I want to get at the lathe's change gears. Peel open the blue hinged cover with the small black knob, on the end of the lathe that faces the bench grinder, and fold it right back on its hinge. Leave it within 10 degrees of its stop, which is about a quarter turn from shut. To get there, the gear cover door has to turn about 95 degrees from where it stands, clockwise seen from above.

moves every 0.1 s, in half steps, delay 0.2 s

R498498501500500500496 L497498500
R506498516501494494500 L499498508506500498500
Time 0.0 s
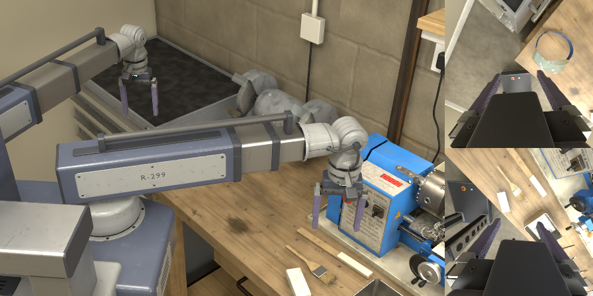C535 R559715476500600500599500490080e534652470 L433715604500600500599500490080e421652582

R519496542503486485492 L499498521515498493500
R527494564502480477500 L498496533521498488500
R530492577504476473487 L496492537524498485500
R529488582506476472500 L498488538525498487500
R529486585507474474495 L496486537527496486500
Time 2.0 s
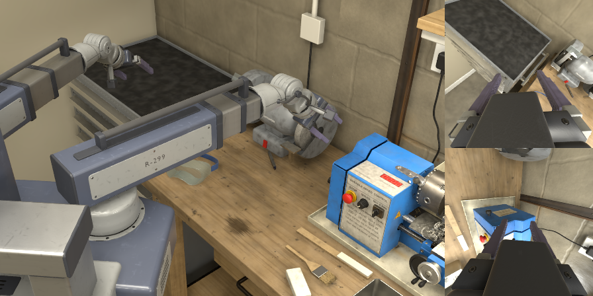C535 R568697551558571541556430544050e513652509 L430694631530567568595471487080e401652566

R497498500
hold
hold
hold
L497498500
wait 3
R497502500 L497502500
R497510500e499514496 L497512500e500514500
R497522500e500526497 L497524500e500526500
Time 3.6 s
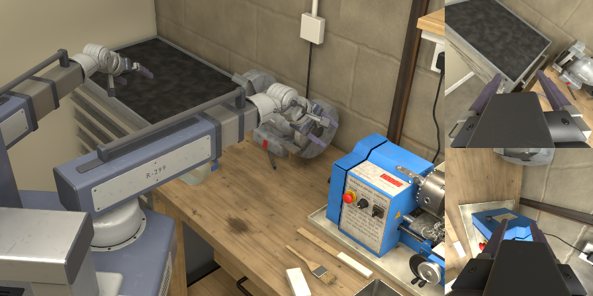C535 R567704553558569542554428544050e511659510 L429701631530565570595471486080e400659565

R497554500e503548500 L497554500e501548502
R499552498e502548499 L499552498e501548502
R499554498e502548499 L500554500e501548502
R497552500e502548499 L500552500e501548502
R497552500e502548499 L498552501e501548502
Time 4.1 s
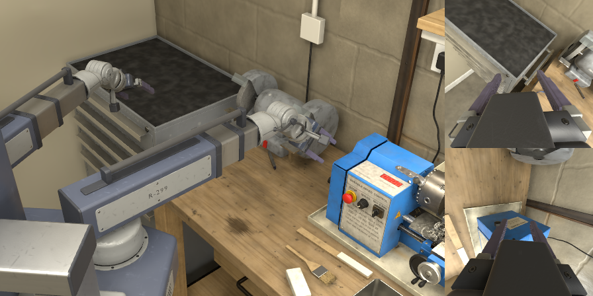C535 R567717553557570542555429544050e512671511 L429714631530566569595471486080e400671565

R498552501e502548499 L497552500e500548500
R500552500e503548500 L497552500e500548500
R500552500e502548499 L499552498e500548500
R497550500e500548497 L499550498e500548500
R497544500e496548495 L499544498e497548497
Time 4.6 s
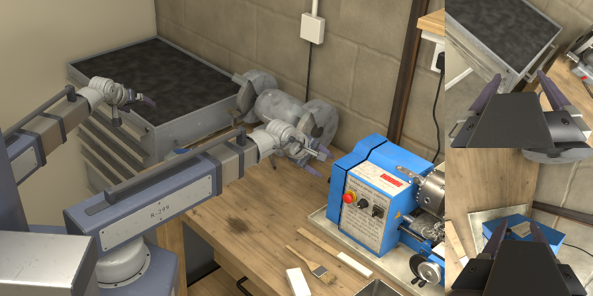C535 R567730553557570542555429544050e512684511 L429726631530566569595471486080e400684565

R497532500e496540495 L498534501e497540497
R499516498e497522497 L498518501e499522498
hold
R500496500500498500500
hold
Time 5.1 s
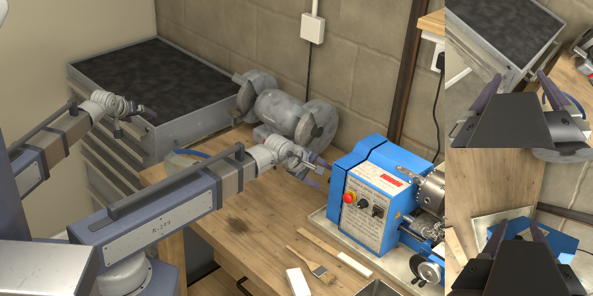C535 R567738553559569542554428544050e511694510 L429735631531564570595471486080e400694564

hold
R497498500
R500498497500500500494
R511496485
R522496474502500499485
R524496470 L499498498
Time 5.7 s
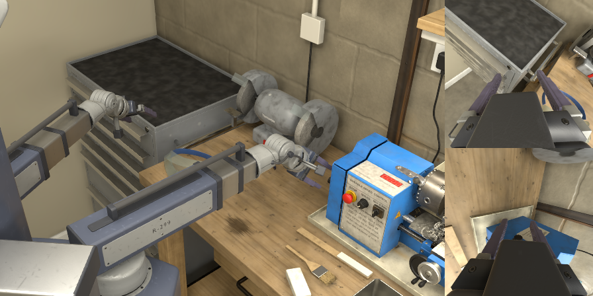C535 R567738553558569543553428544050e511694510 L429735631530564570595471486080e400694565

R519496476
R510496487
hold
hold
R499498498500500500465
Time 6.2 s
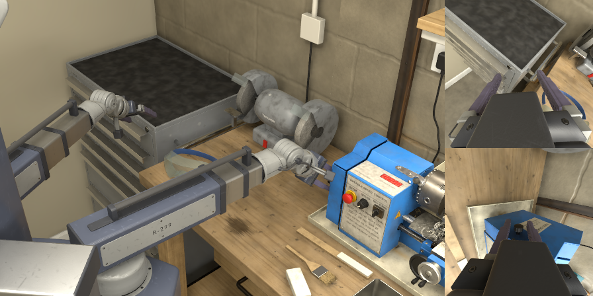C535 R572737547558569543553427544035e515694505 L429735631530564570595471486080e400694564

hold
hold
hold
hold
hold
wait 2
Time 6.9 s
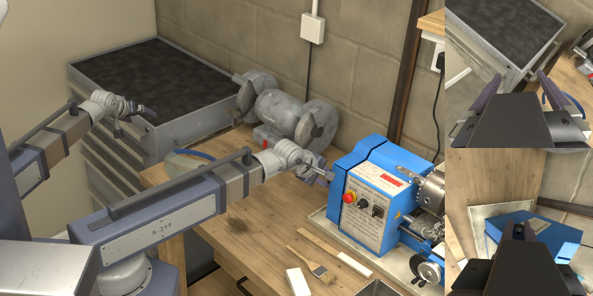C535 R572737547558569543553427544020e515694505 L429735631530564570595471486080e400694564

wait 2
R497498503500502500500
R496498508500506500500
R494498515500512500500
R493498524501516502500
R493498532503520500500
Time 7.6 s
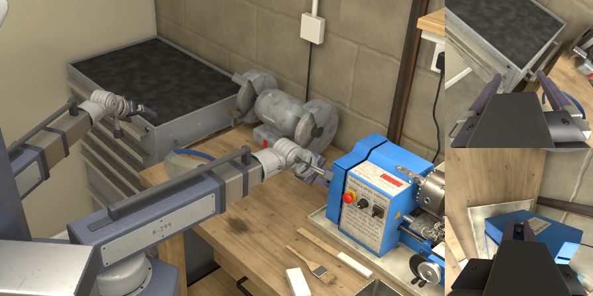C535 R572737548559569542554427542020e515694506 L429735631530564570595471486080e400694564

R493498539503526500500
R495498548503532500500
R496498555503536500500
R502498558504538502500
R506498557504538502500
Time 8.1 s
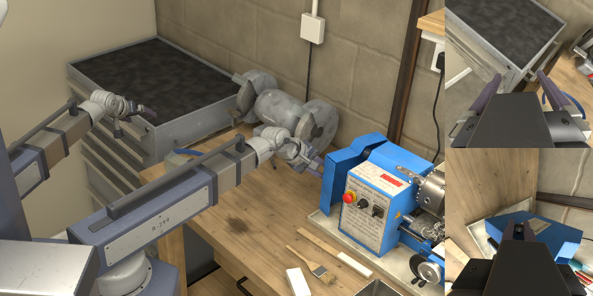C535 R570737557567569529563427528020e511694519 L429735631530564570595471486080e400694564

R509498555503536500500
R512498552503536500500
R514498545503532500500
R513498538503526500500
R510498528503518500500
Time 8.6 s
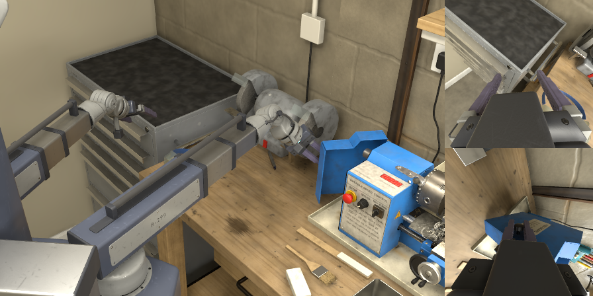C535 R572737569572568509568427506020e512694544 L429735631530564570595471486080e400694564

R508498519503512500528
R503498510500506500500
R501498504500502500500
R498498501500500500500
hold
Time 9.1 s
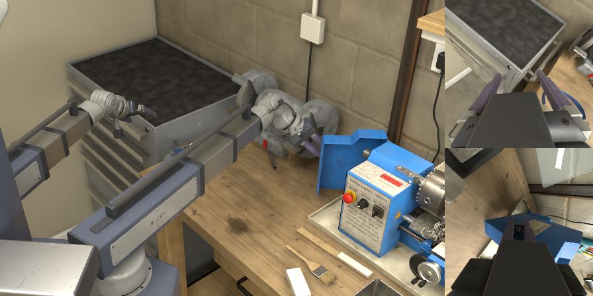C535 R575737576573568498568427494020e515694557 L429735631530564570595471486080e400694564

hold
hold
hold
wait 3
R484494521497486497500
R463490541495474494492
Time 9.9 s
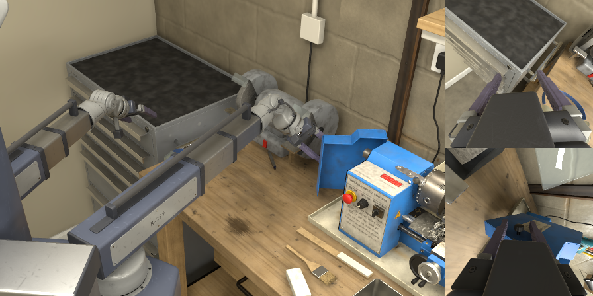C535 R575737576573568498568427494048e515694557 L429735631530564570595471486080e400694564

R431484536495474491500
R408482511497484490476
R406482468500490490500
R426484432501496492469
R465488404501496494500
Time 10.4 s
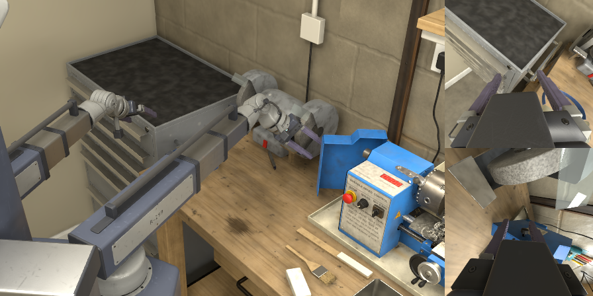C535 R564735582576565507565424506040e503694556 L429735631530564570595471486080e400694564

R501490398501494494478
R540486407502484493500
R570480427502476490500
R591476459503470487500
R598474487503466487500
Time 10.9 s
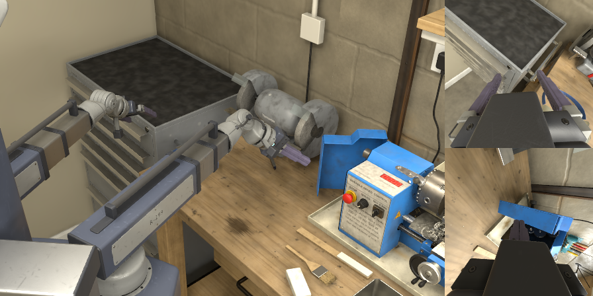C535 R558732562579560513560420509000e494694533 L429735631531564570595471486080e400694564

R588476516504466489500
R574478533504470489500
R554482544504476492500
R540488545502482493500
R525492552500494497500
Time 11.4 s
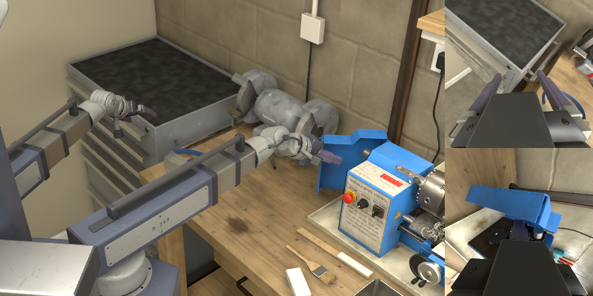C535 R579727559577553536548415522000e513694520 L429735631531564570595471486080e400694564

R516496557502506499500
R511496558500512500500
R513498547500512500500
R515496540500510500500
R518496534500510500500
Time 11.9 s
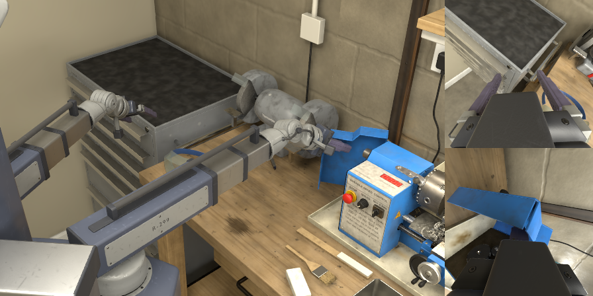C535 R586726572577551539545414522000e520694530 L429735631530564570595471486080e400694564

R520496530500510500500
R519498526500510500500
R518498522500508500500
R517496520500508500500
R518496519500506500500
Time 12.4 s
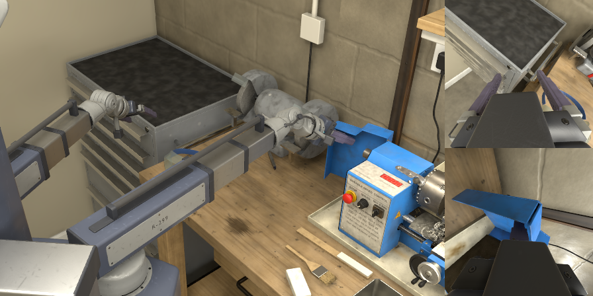C535 R591726581580550532547414518000e524694542 L429735631530564570595471486080e400694564

R520496518500506500500
R522498518500508500500
R522498518500508500500
R515496511
R505496503
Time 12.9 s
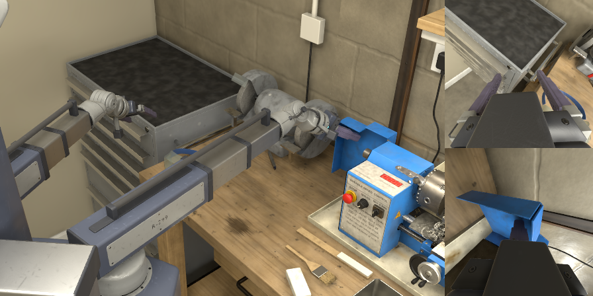C535 R596726586582551527548414515000e528694550 L429735631530564570595471486080e400694564

hold
hold
R478498482500498500500
R455500467500496500538
R433502454500494503500
R425502450500492503540
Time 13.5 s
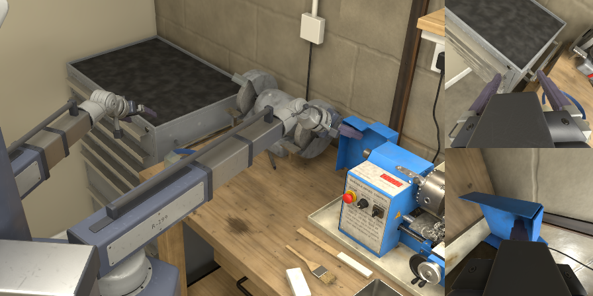C535 R597726586582551525548414515000e529694552 L429735631530564570595471486080e400694564

R424502449500490503540
R427502449500490503540
R437502456498492501540
R451502465498494501540
R471502480498496501540
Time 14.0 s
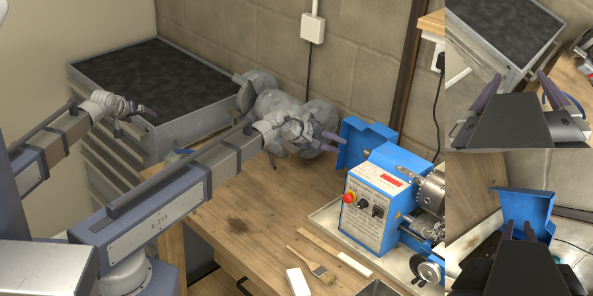C535 R580727575579552531549415519027e514694536 L429735631530564570595471486080e400694564

R486500493500500500535
R497498500500500500500
hold
R500498500
hold
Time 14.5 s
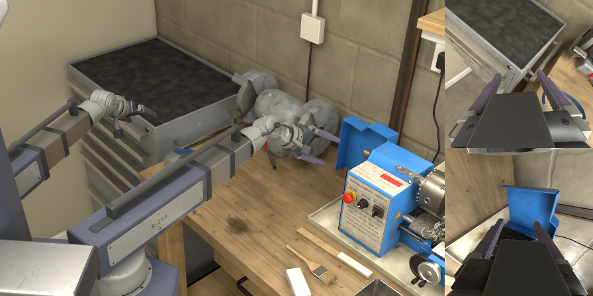C535 R574728570578553532549415520072e508694531 L429735631530564570595471486080e400694564

hold
hold
hold
hold
hold
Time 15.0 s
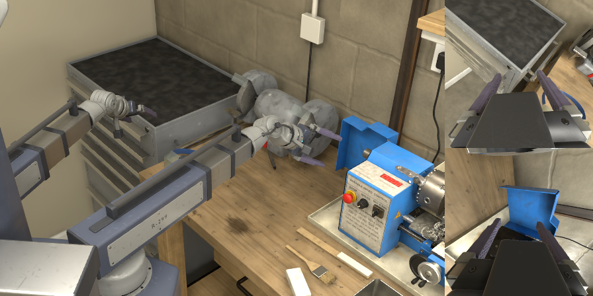C535 R574728570578553533549415521080e508694531 L429735631530564570595471486080e400694564

hold
hold
hold
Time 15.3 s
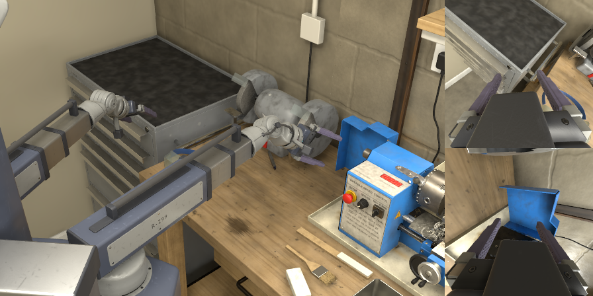C535 R574728570578553533549415521080e508694531 L429735631530564570595471486080e400694564

hold
hold
hold
hold
hold
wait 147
done
